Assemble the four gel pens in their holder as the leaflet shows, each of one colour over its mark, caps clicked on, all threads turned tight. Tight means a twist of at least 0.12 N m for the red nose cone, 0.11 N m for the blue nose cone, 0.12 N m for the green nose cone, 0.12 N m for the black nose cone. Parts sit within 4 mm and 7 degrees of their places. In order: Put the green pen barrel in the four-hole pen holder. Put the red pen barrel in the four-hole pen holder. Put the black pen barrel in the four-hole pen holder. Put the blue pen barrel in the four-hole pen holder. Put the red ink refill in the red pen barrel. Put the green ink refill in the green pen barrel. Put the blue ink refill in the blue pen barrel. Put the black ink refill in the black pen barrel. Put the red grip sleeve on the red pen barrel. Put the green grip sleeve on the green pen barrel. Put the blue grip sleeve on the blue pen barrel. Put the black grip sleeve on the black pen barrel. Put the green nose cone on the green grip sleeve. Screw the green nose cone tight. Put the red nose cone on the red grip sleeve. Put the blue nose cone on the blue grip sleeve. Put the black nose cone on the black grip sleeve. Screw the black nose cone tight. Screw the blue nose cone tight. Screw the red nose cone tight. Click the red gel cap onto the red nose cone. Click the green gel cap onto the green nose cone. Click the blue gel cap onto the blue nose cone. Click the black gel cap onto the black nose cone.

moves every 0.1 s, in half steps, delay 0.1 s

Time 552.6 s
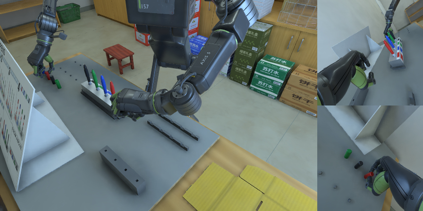C541 R369626452498600500451499413003t518534606i518559608m506545563r490542556l478542551e374549543 L468607365450585515581552474010t517471607i518435608m507456574r490460566l478461560e553548401

R508446499
R525432486
R549432470
R576434450
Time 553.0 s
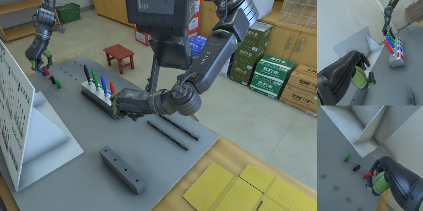C541 R371617450498600500451499413003t518534606i518559608m506545563r490542556l478542551e374549545 L468607365450585515581552474010t517471607i518435608m507456574r490460566l478461560e553548401

R597438435
R608440430e477480388
R608442430498500502500e484468374
R610442430e495460363
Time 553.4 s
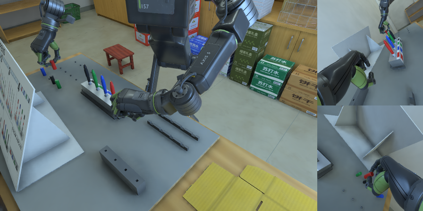C541 R387606439498600500451499413003t518534606i518559608m506545563r490542556l478542551e370546528 L468607365450585515581552474010t517471607i518435608m507456574r490460566l478461560e553548401

R610446430
R612452431500500500500
R614456427498500500500
R616468425e557464356
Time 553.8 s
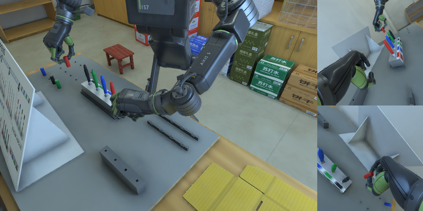C541 R413593422498600498450497413003t518534606i518559608m506545563r490542556l478542551e372538497 L468607365450585516581552474010t517471607i518435608m507456574r490460566l478461560e553548401

R616472425e573468363
R616472425498500502500e582474376
R614478429e589482391
R599486438e583494412
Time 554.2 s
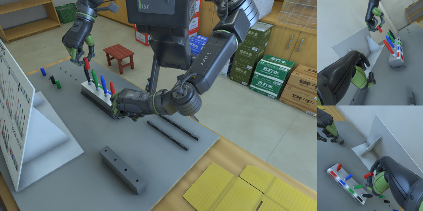C541 R438587405498600498450497413003t517534606i518559608m506545563r490542556l478542551e386531468 L468607365450585516581552474010t517471607i518435608m507456574r490460566l478461560e553548401

R578500452498498500500e567502437
R544516473
R515526491
R502518500498500498500
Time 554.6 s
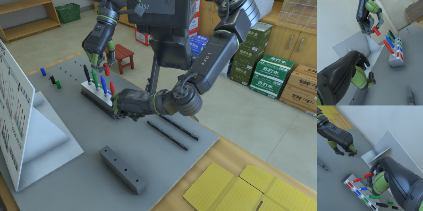C541 R454586394498600497451497413003t518534606i518559608m506545563r490542556l478542551e401531454 L469607365450585516581552474010t517471607i518435608m507456574r490460566l478461560e553548401

R500506502
R500498502498500500500
hold
R500498504t501507497i502491496r500501500
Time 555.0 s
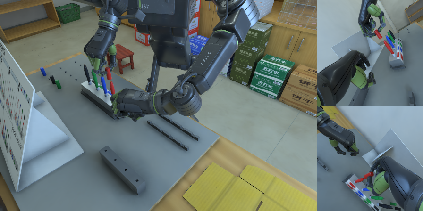C541 R455590393499600497451496413003t518534606i518559608m506545563r490542556l478542551e401532453 L468607365450585516581552474010t517471607i518435608m507456574r490460566l478461560e553548401

R499502508t501511494i503487493
R497504510498500498500t501512494
R497506508t501514493i500486491
R500508504t502514493
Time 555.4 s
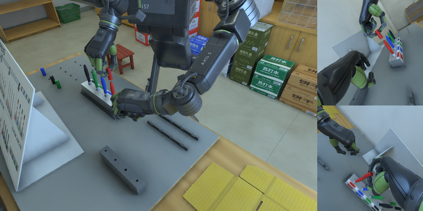C541 R455591394499600496451496413002t517534606i525558608m506545563r490543556l478542551e401533454 L469607365450585516581552474010t517471607i518435608m507456574r490460566l478461560e553548401

R500510502r500500499
R500510502
R500510502
R500508502
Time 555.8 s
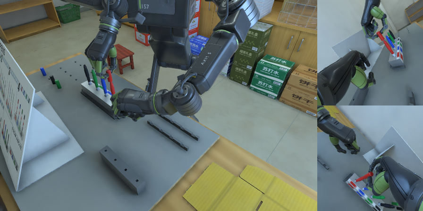C541 R455593394499600496451496413003t517534606i522558608m506545563r490543556l478542551e400534454 L469607365450585516581552474010t517471607i518435608m507456574r490460566l478461560e553548401

R500508502
R500510502
R500510502t504514493
R500510502
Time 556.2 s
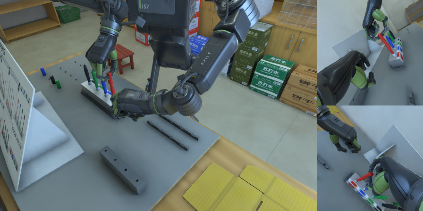C541 R455595394499600495451496413003t517534606i522558608m506545563r490543556l478542551e400536453 L468607365450585516581552474010t517471607i518435608m507456574r490460566l478461560e553548401

R500508502
R502508502
R502510502
R500510502
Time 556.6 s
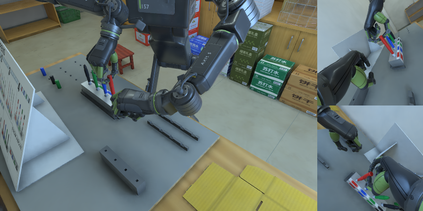C541 R455598394499600496451496413003t518534607i522558608m506545563r490543556l478542551e400537453 L468607365450585516581552474010t517471607i518435608m507456574r490460566l478461560e553548401

R500510504
R500514504e502502498
hold
hold
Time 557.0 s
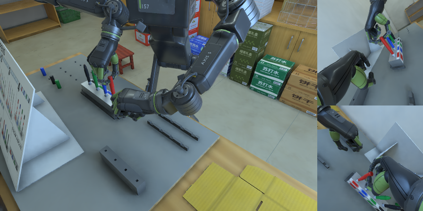C541 R455599394499600495451495413003t518534606i522558608m506545563r490543556l478542551e401537453 L469607365450585515581552474010t517471607i518435608m507456574r490460566l478461560e553548401

hold
L527462488496494504500e538488499
L554424474493488508500e574466506
L573400470491484509500
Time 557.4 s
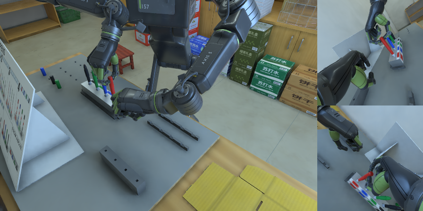C541 R455599394500600495451495413003t518534606i522558608m506545563r490543556l478542551e401537453 L470604364449585514581553475010t517471607i518435608m507456574r490460566l478461560e556547401

L572398478493484511500
L569398487495484514500
L566404497495484516500
L568400507495482518500
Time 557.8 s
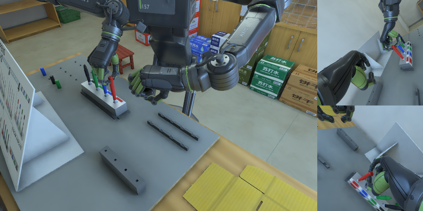C541 R455599394499600495451495413003t518534606i522558608m506545563r490543556l478542551e401537453 L485583358441581503579558482010t517471607i518435608m507456574r490460566l478461560e576536405

L571394518494482522500
L574390532494482528500e601486564
Rt504514494i500485492 L573390544496482532500
L566394559497482534500
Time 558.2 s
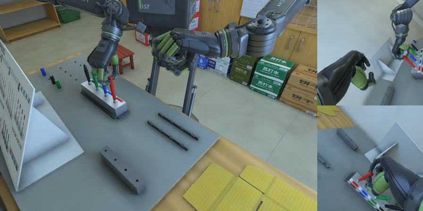C541 R455599394499600495451495413003t519534606i522558608m506545563r490543556l478542551e401537453 L501561361429570491570570489010t517471607i518435608m507456574r490460566l478461560e598531417

L559400571497482538500
Ri503487493 L552408584499482540500
L543418590501482542500
L530444581507478535500
